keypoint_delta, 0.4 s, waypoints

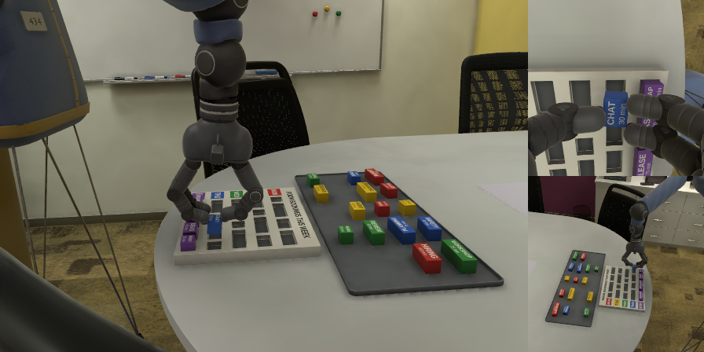R -93 289 703, -10 99 8, -99 -10 -3, 17, tips 0 -21 159, 15 19 159, -15 18 160. Base. Camera 359, -1 29 96, 100 3 0

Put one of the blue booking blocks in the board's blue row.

R499504498483499496513501496t500503499i500500500m500497499 B500500500
